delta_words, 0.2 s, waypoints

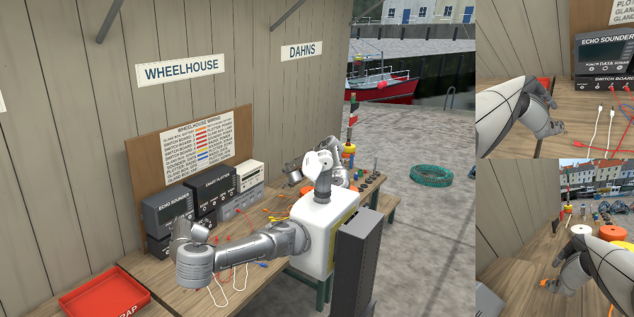R 296 1054 2035, -48 77 43, 66 0 75, 16, tips 15 28 134, 17 74 135, 6 47 79, -11 43 71. L -246 916 1173, 12 91 41, 96 0 -29, 16, tips 15 -28 134, 16 -74 135, 7 -47 80, -11 -43 71. Base. Camera 1168, -1 38 92, 100 3 0

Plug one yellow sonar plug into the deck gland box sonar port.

R right 0 tipaway 0 open 1t500500500i500500500m500500500r500500500 L right 0 tipaway 0 close 1t500501500i500500500m500500500r500500500 B497481500
